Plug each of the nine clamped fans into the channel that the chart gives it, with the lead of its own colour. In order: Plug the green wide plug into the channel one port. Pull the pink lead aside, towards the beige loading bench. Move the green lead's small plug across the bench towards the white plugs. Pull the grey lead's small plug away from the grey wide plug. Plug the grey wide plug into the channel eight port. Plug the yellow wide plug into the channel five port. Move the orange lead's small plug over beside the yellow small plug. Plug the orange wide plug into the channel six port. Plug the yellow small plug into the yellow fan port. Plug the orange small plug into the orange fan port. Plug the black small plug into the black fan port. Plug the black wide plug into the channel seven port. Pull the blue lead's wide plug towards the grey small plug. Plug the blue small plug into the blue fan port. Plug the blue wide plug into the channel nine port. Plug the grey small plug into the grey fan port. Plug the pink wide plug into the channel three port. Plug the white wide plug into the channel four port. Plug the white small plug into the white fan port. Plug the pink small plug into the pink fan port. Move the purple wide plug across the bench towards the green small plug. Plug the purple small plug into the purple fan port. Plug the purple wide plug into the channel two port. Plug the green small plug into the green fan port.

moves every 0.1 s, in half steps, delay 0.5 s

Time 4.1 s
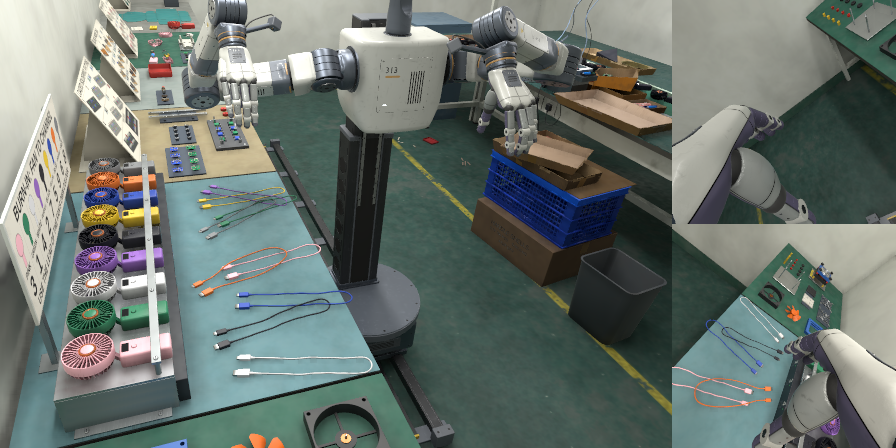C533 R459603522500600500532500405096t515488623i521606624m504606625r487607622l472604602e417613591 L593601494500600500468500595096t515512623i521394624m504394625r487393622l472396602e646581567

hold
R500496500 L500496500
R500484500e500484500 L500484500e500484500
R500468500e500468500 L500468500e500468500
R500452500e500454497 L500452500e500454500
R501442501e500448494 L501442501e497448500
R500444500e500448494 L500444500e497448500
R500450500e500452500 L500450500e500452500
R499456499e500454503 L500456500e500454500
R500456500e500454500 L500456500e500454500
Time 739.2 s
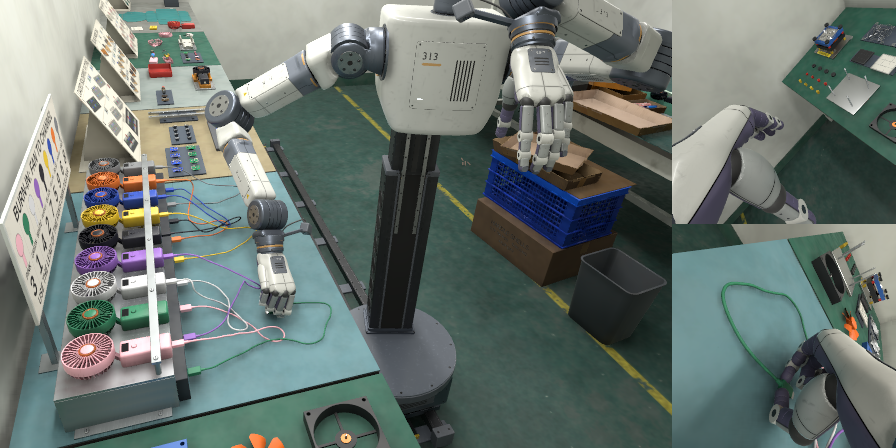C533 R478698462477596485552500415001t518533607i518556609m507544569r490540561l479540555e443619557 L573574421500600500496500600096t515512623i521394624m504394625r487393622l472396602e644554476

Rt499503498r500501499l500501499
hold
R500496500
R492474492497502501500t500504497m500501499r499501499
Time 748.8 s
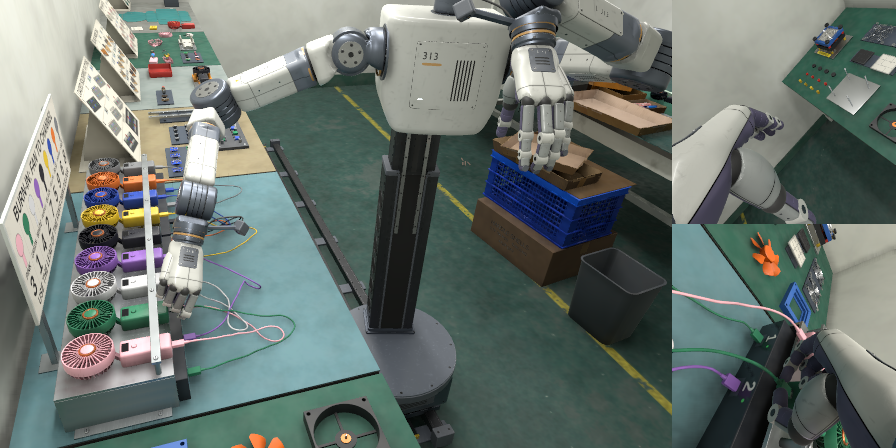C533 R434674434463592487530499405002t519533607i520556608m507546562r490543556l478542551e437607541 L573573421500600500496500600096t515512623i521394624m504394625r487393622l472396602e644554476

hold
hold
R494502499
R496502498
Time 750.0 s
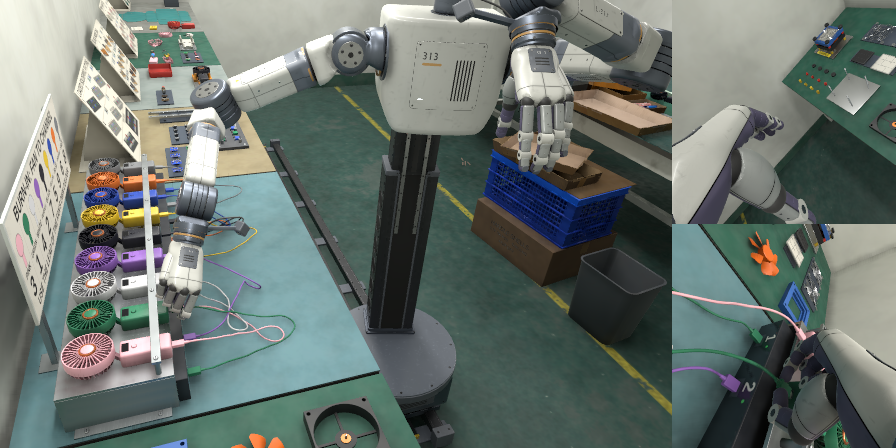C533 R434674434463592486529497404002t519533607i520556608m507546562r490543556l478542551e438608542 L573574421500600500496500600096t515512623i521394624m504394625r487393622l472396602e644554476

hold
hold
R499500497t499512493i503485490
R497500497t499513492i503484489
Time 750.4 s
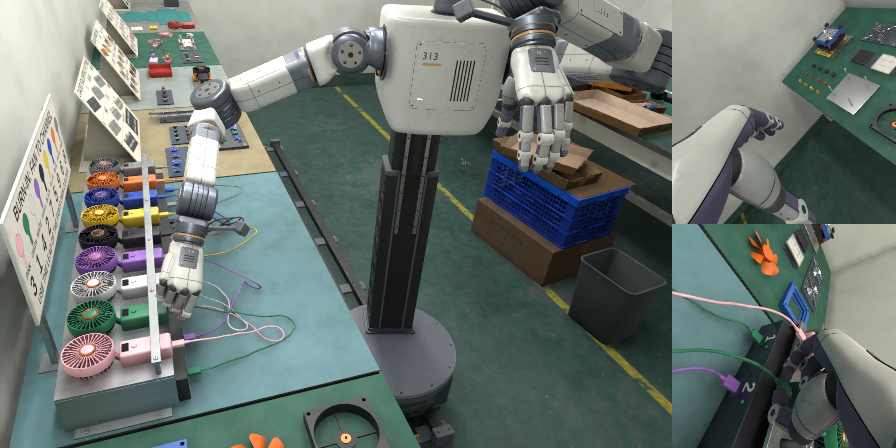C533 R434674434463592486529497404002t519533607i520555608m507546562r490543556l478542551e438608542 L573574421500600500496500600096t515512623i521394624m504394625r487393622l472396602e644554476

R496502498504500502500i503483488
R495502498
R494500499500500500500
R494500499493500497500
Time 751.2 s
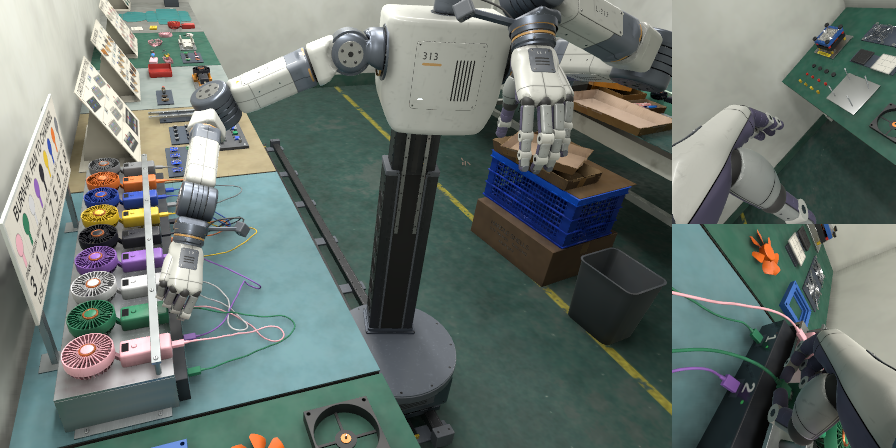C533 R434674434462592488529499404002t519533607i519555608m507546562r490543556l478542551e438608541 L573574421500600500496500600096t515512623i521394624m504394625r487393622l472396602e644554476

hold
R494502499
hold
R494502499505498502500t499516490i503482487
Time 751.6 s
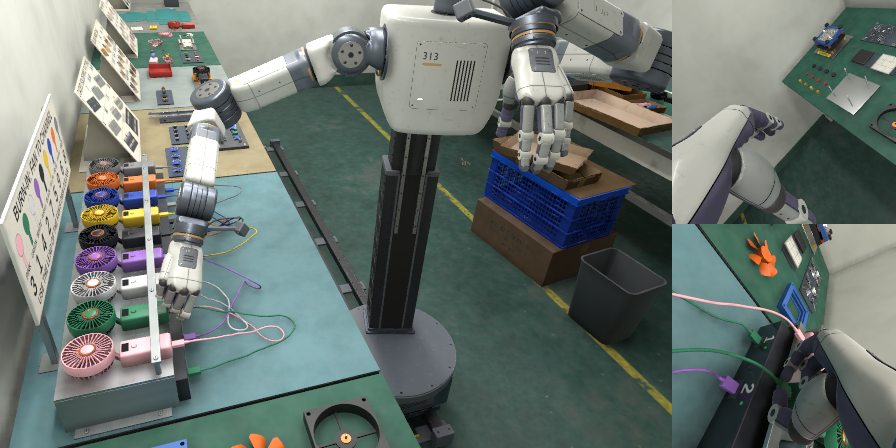C533 R434674434463592486529497404002t519533607i519555608m507546562r490543556l478542551e438608542 L573573421500600500496500600096t515512623i521394624m504394625r487393622l472396602e644554476

R494502499514496504500t499517490i503481486
R492502499512498503500
R492500499498506499500
R492500499494506499500
R489502500505496502500
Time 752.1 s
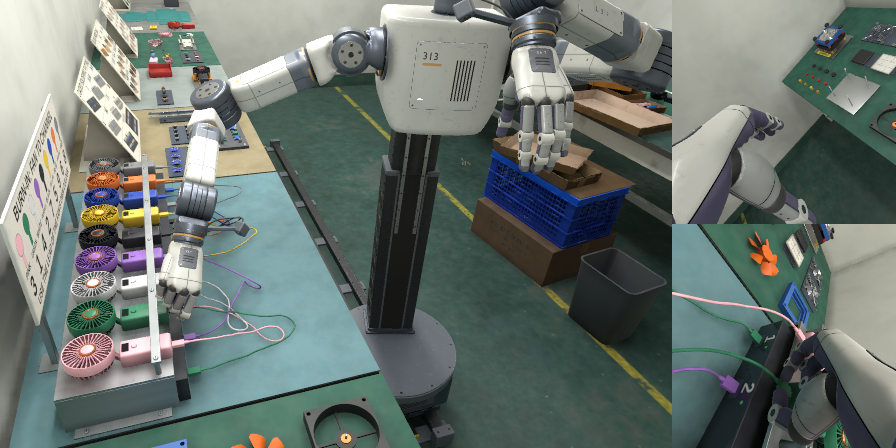C533 R434674434463592486529497404002t519533607i519555608m507546562r490543556l478542551e438608542 L573574421500600500496500600096t515512623i521394624m504394625r487393622l472396602e644554476

hold
R490500498500502500500
Re496492505
R489500500502500501500
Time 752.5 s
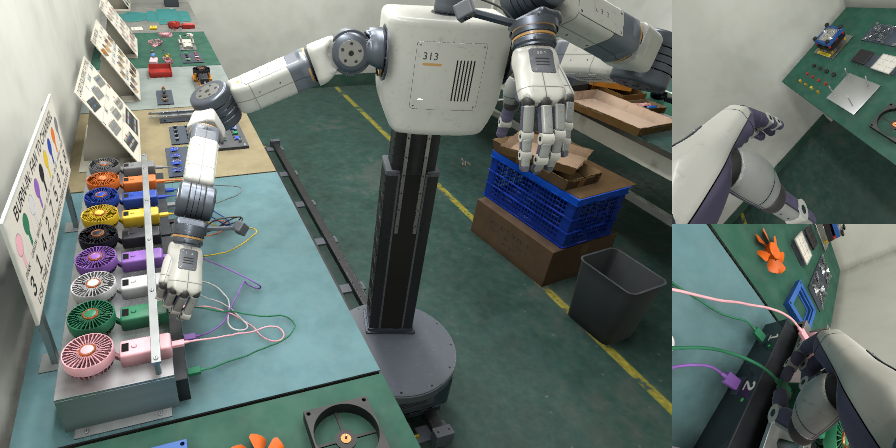C533 R434674434462592490529502404002t519533607i519555608m507546562r490543556l478542551e438608540 L573574421500600500496500600096t515512623i521394624m504394625r487393622l472396602e644554476

R489502500507494503500
R489502500502498501500
R490502498496504498500
R489500500496504498500
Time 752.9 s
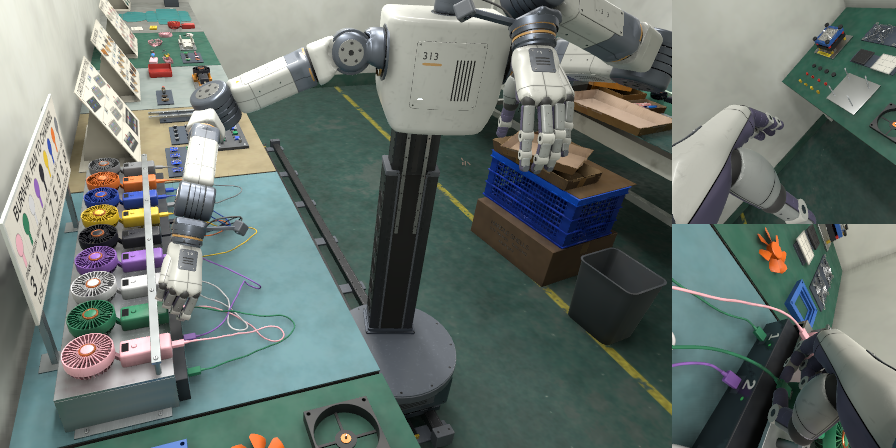C533 R434674434462592491530504405002t519533607i519555608m507546562r490543556l478542551e438608539 L573574421500600500496500600096t515512623i521394624m504394625r487393622l472396602e644554476

hold
hold
hold
R489502500505498502500t499519488i504480484
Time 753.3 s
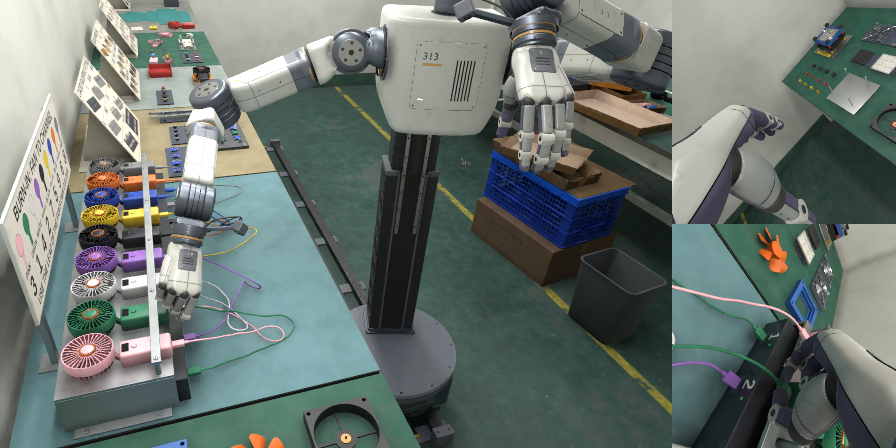C533 R434674434461592492531504405002t519533607i519555608m507546562r490543556l478542551e438607539 L574574421500600500496500600096t515512623i521394624m504394625r487393622l472396602e644554476

R487502499509496504500i504479484
R487502499497502501500t499519487
R485502500486508496500
R485502500494504499500
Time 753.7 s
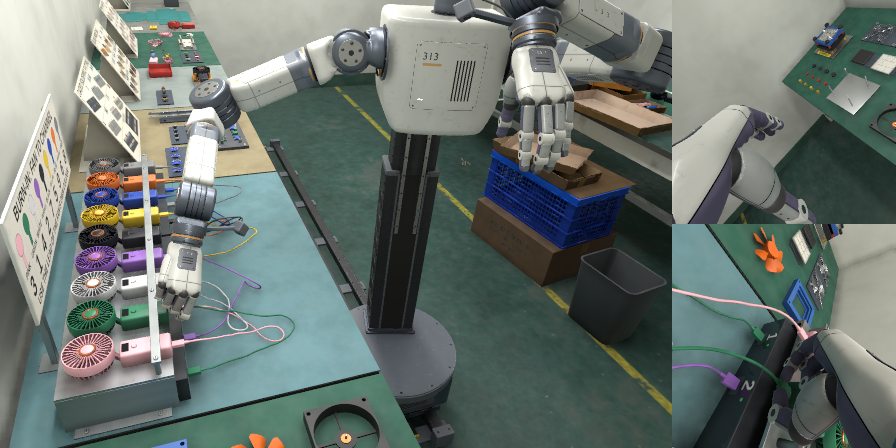C533 R434674434462592491529503404002t519533607i519555608m507546562r490543556l478542551e438607539 L573574421500600500496500600096t515512623i521394624m504394625r487393622l472396602e644554476

R485502500509496504500
R483502499505498502500
R483502499493504497500
R482502501496504498500
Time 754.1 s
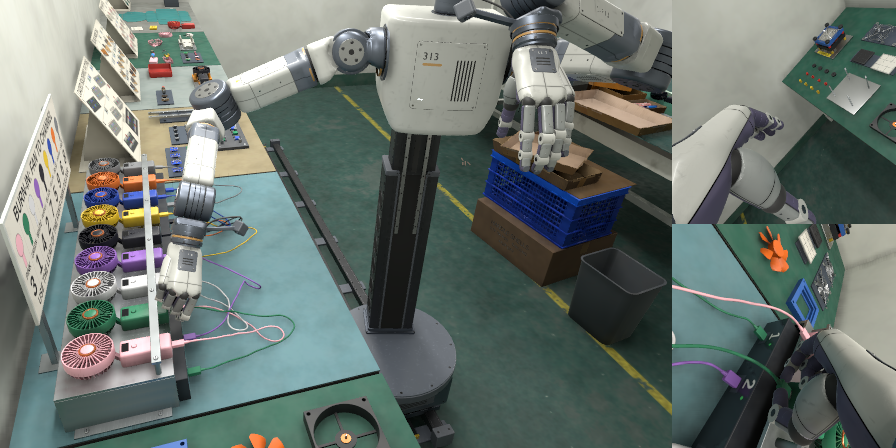C533 R434674434461592492530505405002t519533607i519556608m507546562r490543556l478542551e438607538 L574574421500600500496500600096t515512623i521394624m504394625r487393622l472396602e644554476

R482502501509498504500
R485502500509496504500
R486502498500500500500
hold
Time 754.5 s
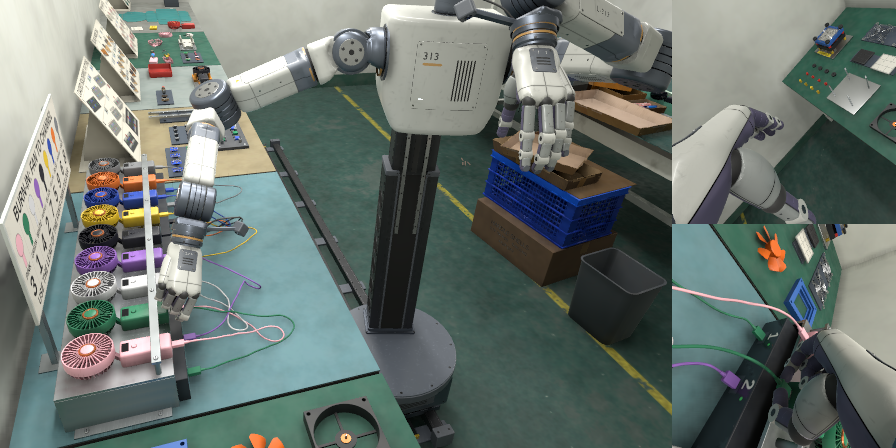C533 R434674434461592492530504405002t519533607i519556608m507546562r490543556l478542551e438607539 L574574421500600500496500600096t515512623i521394624m504394625r487393622l472396602e644554476

hold
hold
hold
hold
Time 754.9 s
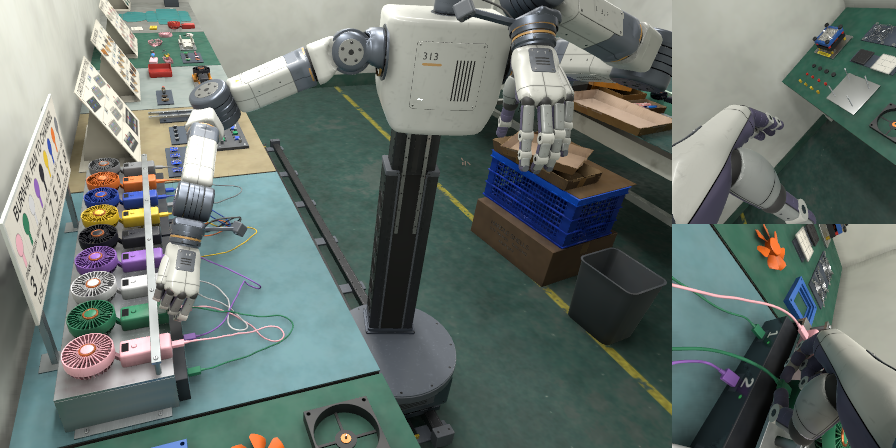C533 R433674434461592493530505405002t518533607i519556608m507546562r490543556l478542551e438607538 L573574421500600500496500600096t515512623i521394624m504394625r487393622l472396602e644554476

hold
R485502500
hold
hold
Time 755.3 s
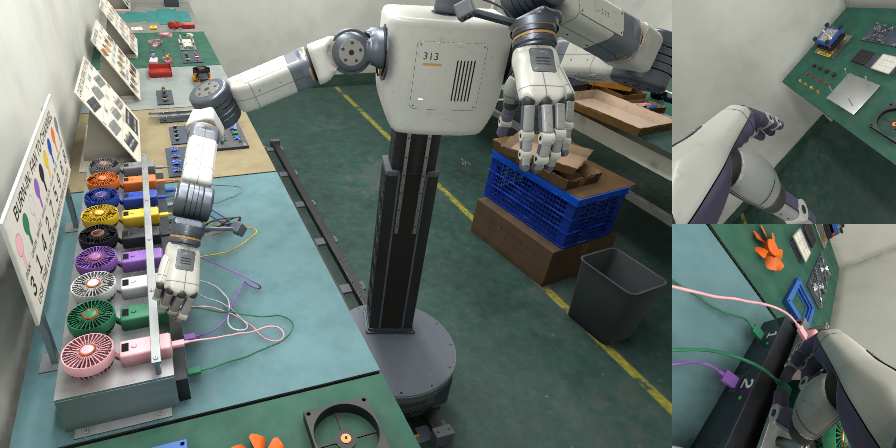C533 R433674434462592491529503404002t518533607i519556608m507546562r490543556l478542551e438607539 L574573421500600500496500600096t515512623i521394624m504394625r487393622l472396602e644554476

R492500499
R498500499
R502500501
R506500502
hold
Rt500515490i504481486
R504500500
Rt501517489i505480484
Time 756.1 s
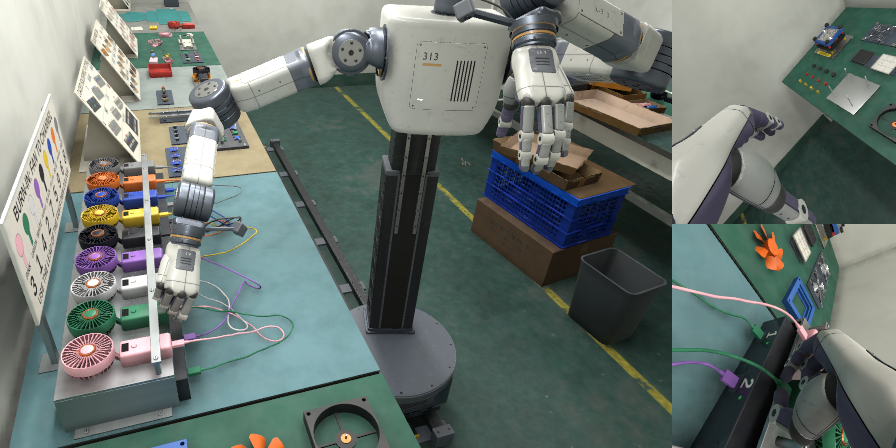C533 R433674434461592491529503404002t518533607i519556609m507546562r490543556l478542551e438607539 L573574421500600500496500600096t515512623i521394624m504394625r487393622l472396602e644554476

Rt501519487i505478482
R502500501496500498500
R497500501493500497500
R495500502490500498500
R493500501490500498500t500515490i504481486
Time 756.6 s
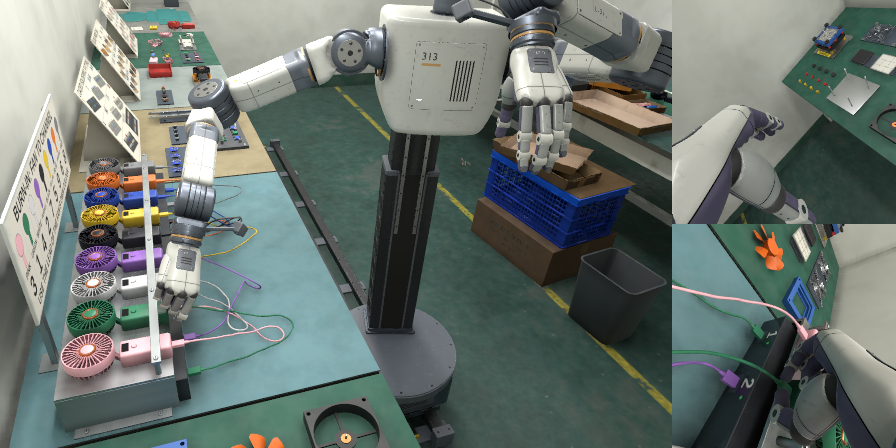C533 R433674434461592491529503404002t517533607i519556609m507546562r490543556l478542551e437606539 L573574421500600500496500600096t515512623i521394624m504394625r487393622l472396602e644554476

R493500501492500499500t500511493i503485489r500500499
R497500501t500513492i504483488
R498500499498500499500t500515491i504481486
Rt501517489i505480484
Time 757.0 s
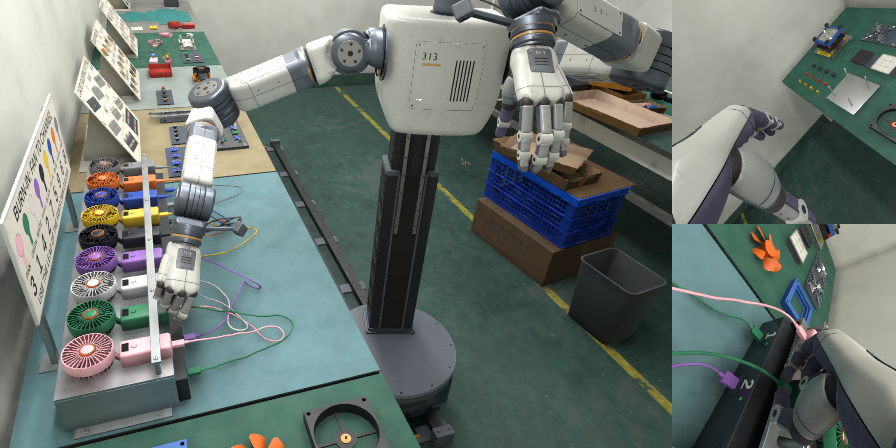C533 R433674434463592489529500404002t517533607i519556609m507546562r490543556l478542551e437606540 L573574421500600500496500600096t515512623i521394624m504394625r487393622l472396602e644554476

Rt501519487i505478482
R497500501
hold
Rt501515491i504483487
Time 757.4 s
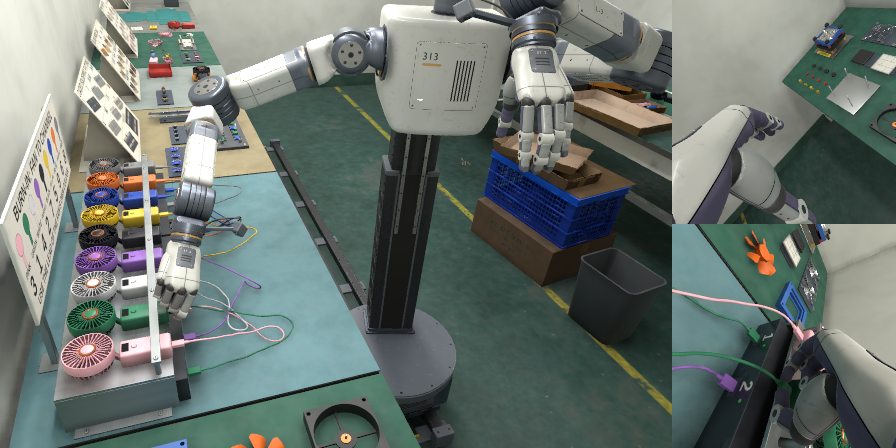C533 R433674434463592484529495404002t517533607i518556609m507546562r490543555l478542551e437606542 L573574421500600500496500600096t515512623i521394624m504394625r487393622l472396602e644554476

Rt500505497i501493496
Rt500499500i500501500
Rt500496501i500503500
Rt500494501i500505500
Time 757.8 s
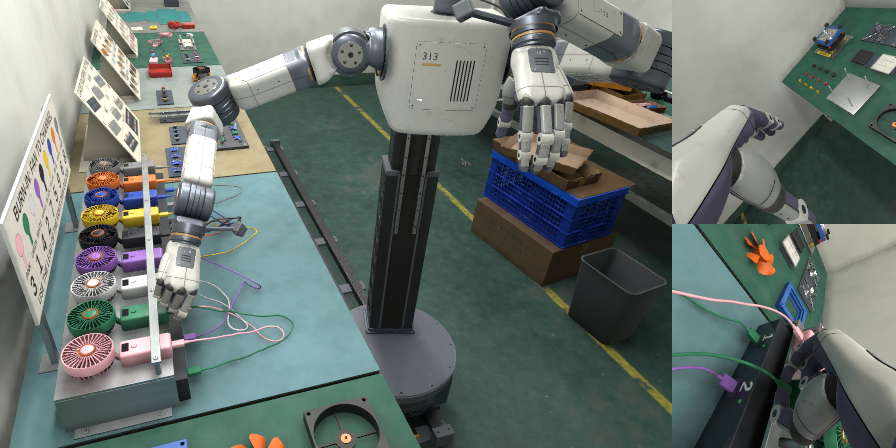C533 R433674434464592484529495404002t517533607i519556609m507546562r490543555l478542551e437606542 L573574421500600500496500600096t515512623i521394624m504394625r487393622l472396602e644554476

Rt500492501i499510499m500499505r500498504l501498503
Rt501499499i499507499m500499506r500499503l500499503
Ri499503499m500500506r500498507l501498506
Rm500500506r500499504l500499504
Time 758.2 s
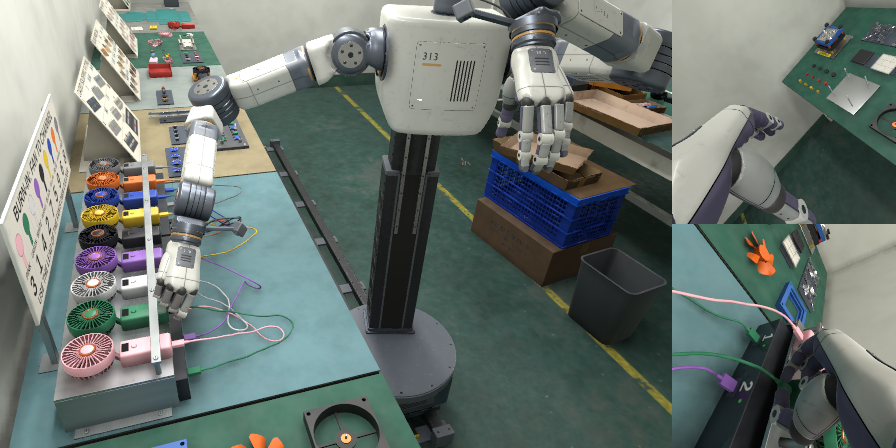C533 R433674434464592484529495404003t517533607i519557609m507546562r490543555l478542551e437606542 L573574421500600500496500600096t515512623i521394624m504394625r487393622l472396602e644554476

Rt500501499m500499505
Rm500499504r500500502l500500502
hold
Rr500500502l501500502
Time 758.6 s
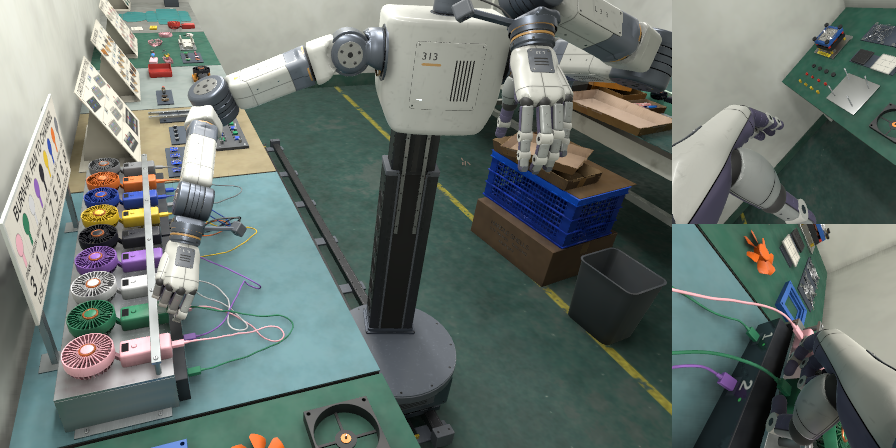C533 R433674434464592484529495404013t517527608i518566608m507544567r490542559l478541553e437605542 L573574421500600500496500600096t515512623i521394624m504394625r487393622l472396602e644554476

Rr500500502
Rr500500502
hold
R509490504
R523472512
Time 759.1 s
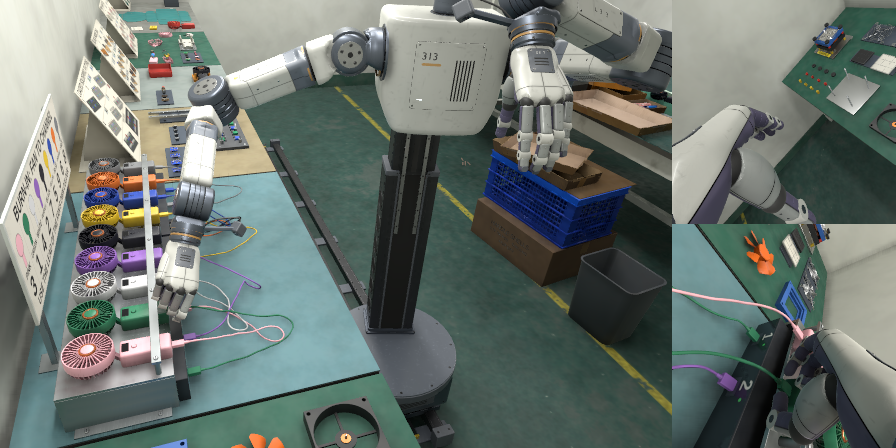C533 R433674434464592484529495404011t518529606i517565608m507544574r490541564l478539559e437605542 L573574421500600500496500600096t515512623i521394624m504394625r487393622l472396602e644554476

R542452529503502499500
R557442549505508498500
R560442563506512496500t499490502i499509500e474402519
R550448565506512496500e475368507
R542454564507510494500e488326477
R532458573507514494500t500498499
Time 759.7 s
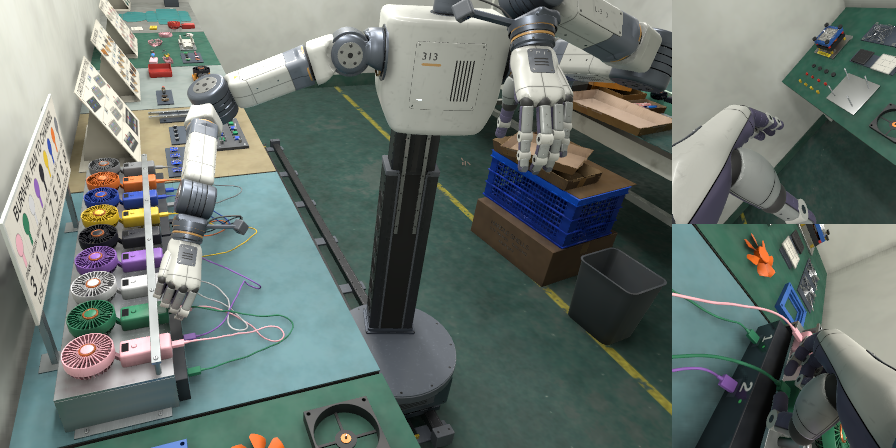C533 R435672435464592484529495404011t518529606i517565608m507544574r490541566l479540559e436604543 L573574420500600500496500600096t515512623i521394624m504394625r487393622l472396602e644554476

R510454587506524496500t500500498
R490450603503528497500
R477450608501528498500
R472454610500526500500
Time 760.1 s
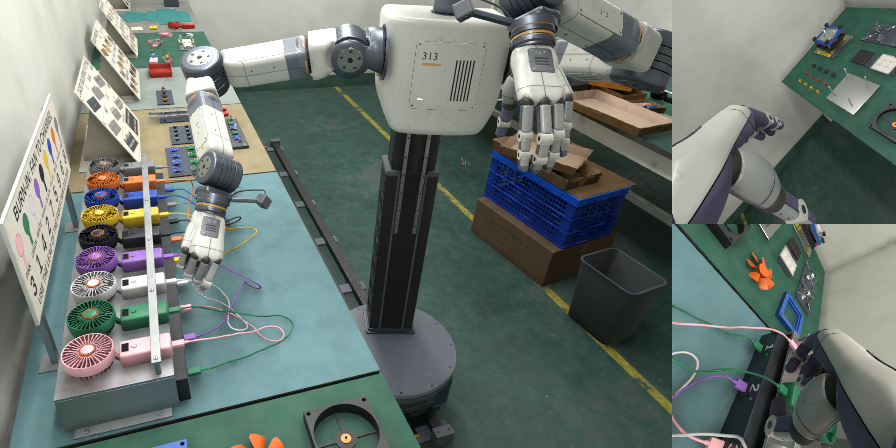C533 R445662445465593489523497403022t517521608i517572608m507544574r490541566l479540559e431587547 L573573421500600500496500600096t515512623i521394624m504394625r487393622l472396602e644554476

R471456607502526501500
R472456604503526499500
R471456601503526499500e545420563
R476462590500522500500e542434558
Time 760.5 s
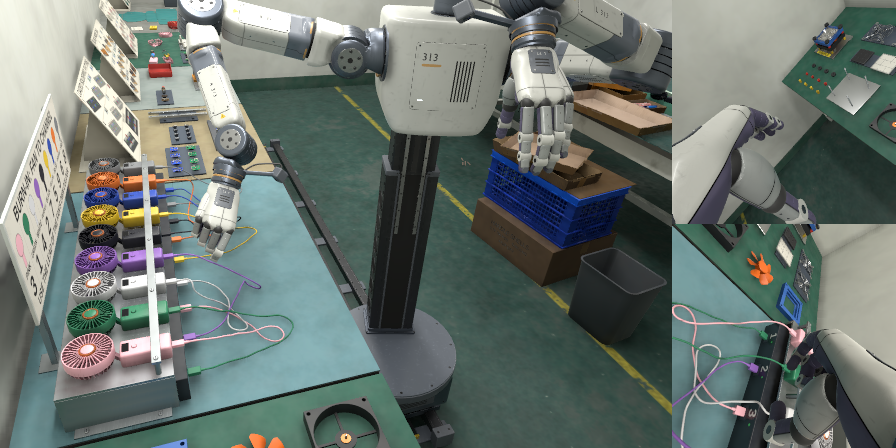C533 R449653461466594496510500401024t517519606i516574608m507544574r490541566l479540559e434554544 L573574420500600500496500600096t515512623i521394624m504394625r487393622l472396602e644554476

R481470573500518500500e536452546
R489482545
R494492519502506501500
R497500501502502501500
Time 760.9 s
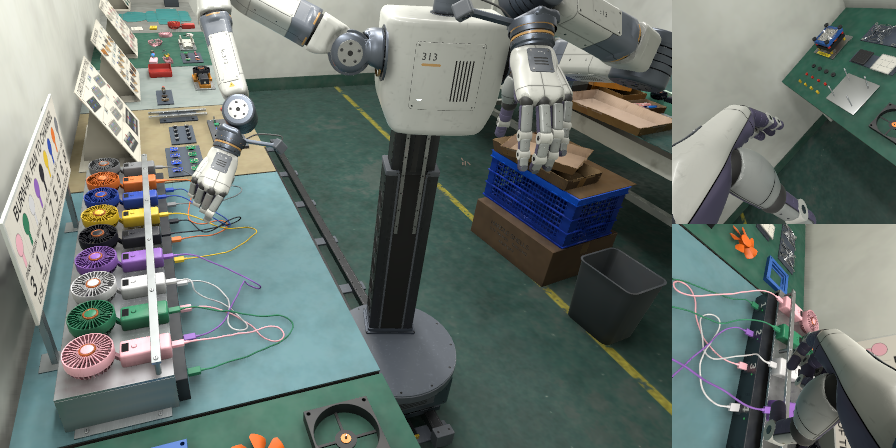C533 R443644482466594502493500400024t517519606i516574608m507544574r490541566l479540559e440536555 L573574421500600500496500600096t515512623i521394624m504394625r487393622l472396602e644554476

R499502497
hold
hold
hold
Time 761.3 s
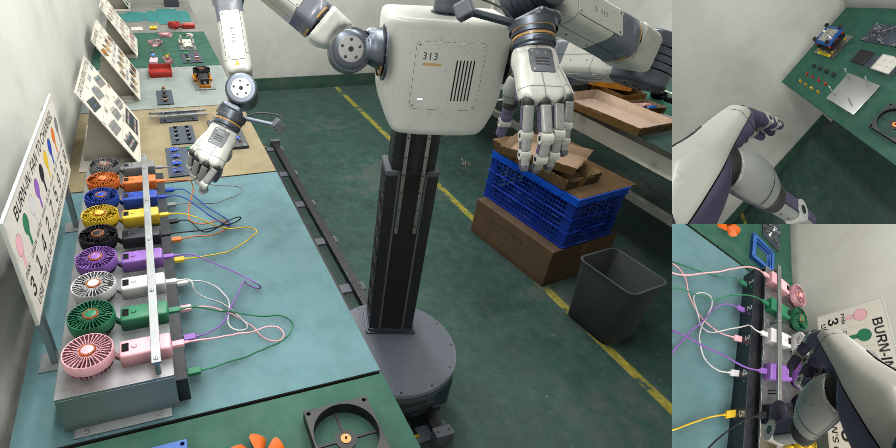C533 R440638497467594506481499402024t517519606i516574608m507544574r490541566l479540559e447526565 L573573421500600500496500600096t515512623i521394624m504394625r487393622l472396602e645554476

hold
hold
hold
hold
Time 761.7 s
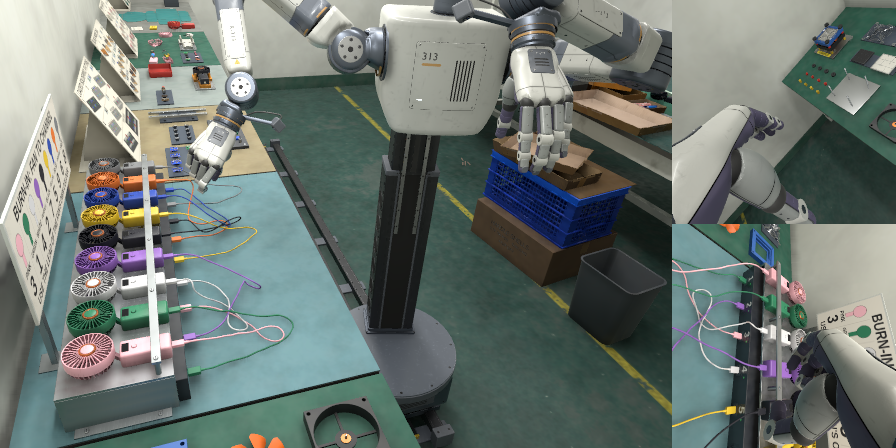C533 R440638497466594507480500402024t517519606i516574608m507544574r490541566l479540559e447525565 L573574420500600500496500600096t515512623i521394624m504394625r487393622l472396602e644554476

hold
hold
hold
hold
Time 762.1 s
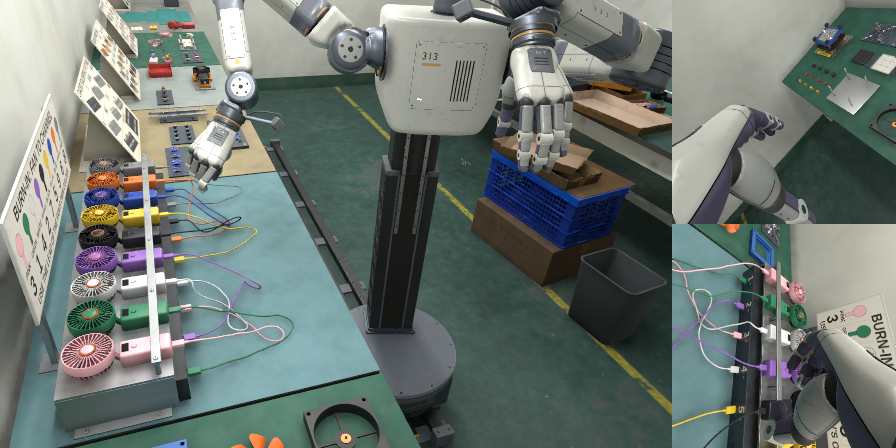C533 R439638497466594507480500402024t517519606i516574608m507544574r490541566l479540559e447525565 L573574421500600500496500600096t515512623i521394624m504394625r487393622l472396602e644554476

hold
hold
hold
hold
